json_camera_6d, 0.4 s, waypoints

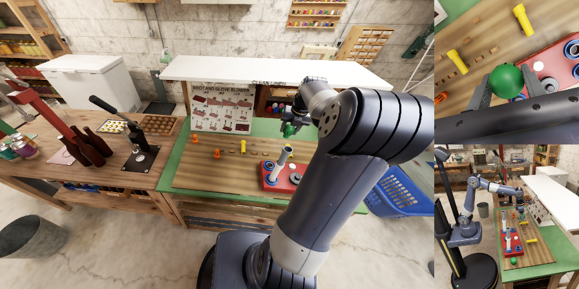R 329 -65 673, 5 55 83, 94 25 -23, 47. Base. Camera 703, 0 -68 -73
{"arm": {"position": [0.329, -0.065, 0.673], "rotation": [0.333, -0.796, 0.506, 0.941, 0.250, -0.226], "gripper": 0.047}, "base": [0.000, 0.000, 0.000]}

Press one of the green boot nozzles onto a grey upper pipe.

{"arm": {"position": [0.282, -0.051, 0.540], "rotation": [0.283, -0.837, 0.468, 0.957, 0.215, -0.195], "gripper": 0.037}, "base": [0.000, 0.000, 0.000]}
